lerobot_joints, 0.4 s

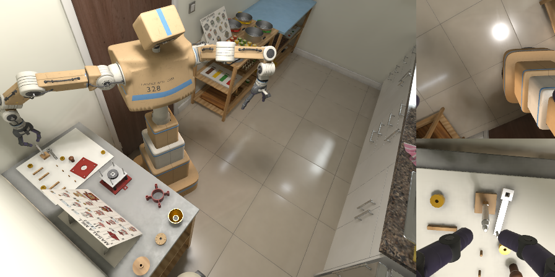R joints -2 104 -118 70 34 31 -15, -69 -734 157, 0 0 -100, -46 89 0, 24, tips 0 -21 146, 0 20 146. L joints 126 -12 104 91 84 34 -76, 385 414 403, 0 0 -100, 0 -100 0, 126, tips 0 75 146, 0 -74 147. Torso joints 642. Base. Camera 1031 -376 1305, -48 38 -79, 50 86 10
{"right_j1.pos": -1.7, "right_j2.pos": 103.8, "right_j3.pos": -118.1, "right_j4.pos": 70.2, "right_j5.pos": 34.4, "right_j6.pos": 30.6, "right_j7.pos": -15.3, "right_grip.pos": 19, "right_thumb_x.pos": 0.0, "right_thumb_y.pos": -20.6, "right_thumb_z.pos": 146.4, "right_index_x.pos": 0.0, "right_index_y.pos": 20.0, "right_index_z.pos": 146.4, "left_j1.pos": 125.7, "left_j2.pos": -12.5, "left_j3.pos": 104.5, "left_j4.pos": 90.9, "left_j5.pos": 83.8, "left_j6.pos": 34.5, "left_j7.pos": -75.9, "left_grip.pos": 100, "left_thumb_x.pos": 0.0, "left_thumb_y.pos": 74.5, "left_thumb_z.pos": 146.0, "left_index_x.pos": 0.0, "left_index_y.pos": -74.1, "left_index_z.pos": 146.5, "t1.pos": 642.0, "forward.pos": 0.0, "left.pos": 0.0, "turn_left.pos": 0.0}

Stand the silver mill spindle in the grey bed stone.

{"right_j1.pos": 1.4, "right_j2.pos": 92.2, "right_j3.pos": -124.2, "right_j4.pos": 60.1, "right_j5.pos": 37.5, "right_j6.pos": 26.4, "right_j7.pos": -8.0, "right_grip.pos": 19, "right_thumb_x.pos": 0.0, "right_thumb_y.pos": -20.8, "right_thumb_z.pos": 146.2, "right_index_x.pos": 0.0, "right_index_y.pos": 20.3, "right_index_z.pos": 146.2, "left_j1.pos": 125.7, "left_j2.pos": -12.5, "left_j3.pos": 104.5, "left_j4.pos": 90.9, "left_j5.pos": 83.7, "left_j6.pos": 34.5, "left_j7.pos": -75.8, "left_grip.pos": 100, "left_thumb_x.pos": 0.0, "left_thumb_y.pos": 74.5, "left_thumb_z.pos": 146.0, "left_index_x.pos": 0.0, "left_index_y.pos": -74.1, "left_index_z.pos": 146.5, "t1.pos": 642.0, "forward.pos": 0.0, "left.pos": 0.0, "turn_left.pos": 0.0}
